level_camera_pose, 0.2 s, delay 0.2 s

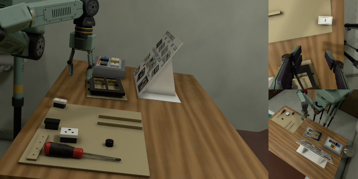R -158 330 1197, 0 100 1, -99 0 14, 58. Base. Camera 454, 4 29 96, 99 -14 0
R461583549500600501401500514058 B500500500

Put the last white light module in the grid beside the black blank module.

R449590531500600500401500517058
